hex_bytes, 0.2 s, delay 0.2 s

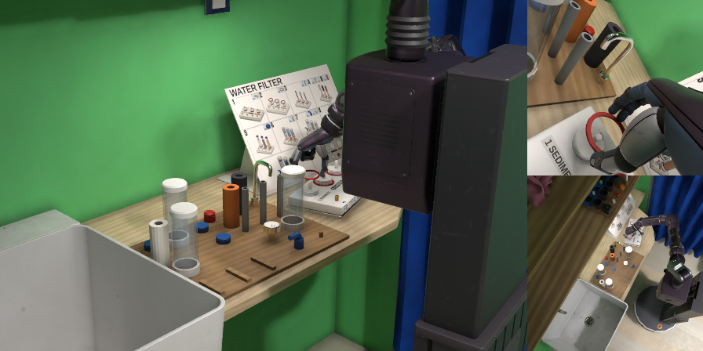R 116 641 1670, 0 100 -1, -99 0 10, 47, tips 13 9 105, 20 69 106, 5 68 105, -8 33 54, -18 33 49. Base. Camera 733, 0 36 93, 100 0 0

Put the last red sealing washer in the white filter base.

8008008008008008006E0800800800800800800800800800800800800800800800800800800
